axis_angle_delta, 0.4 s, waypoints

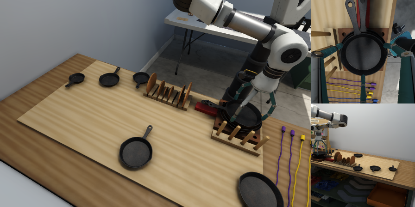R 364 -328 86, 0 0 -100, -40 91 0, 145, tips 0 -79 200, 68 40 199, -68 40 200. Base. Camera 715 -824 596, -66 18 -73, 20 98 6

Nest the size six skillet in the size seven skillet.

position: 0.0 0.0 -0.5; rotation: -0.13 0.55 -0.83 0.7; gripper: 13.0; thumb: 0.1 1.0 0.2; index: -1.2 -0.9 0.2; middle: 1.0 -0.6 0.2
base: 0.1 0.1 0.0
